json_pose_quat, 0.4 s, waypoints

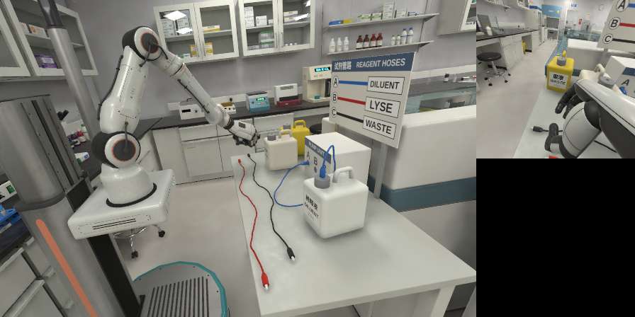R 577 421 100, 11 46 -88, 98 -21 0, 14, tips 24 42 155, 25 91 156, 9 62 105, -14 57 94, -30 56 85. Base. Camera 370 -725 495, 11 92 -38, 98 -17 -11
{"arm": {"position": [0.577, 0.421, 0.100], "rotation": [0.150, -0.756, -0.608, -0.191], "gripper": 0.014, "thumb": [0.024, 0.042, 0.155], "index": [0.025, 0.091, 0.156], "middle": [0.009, 0.062, 0.105], "ring": [-0.014, 0.057, 0.094], "little": [-0.030, 0.056, 0.085]}, "base": [0.000, 0.000, 0.000]}

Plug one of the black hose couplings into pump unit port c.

{"arm": {"position": [0.590, 0.449, 0.025], "rotation": [0.180, -0.709, -0.658, -0.182], "gripper": 0.013, "middle": [0.009, 0.063, 0.105]}}
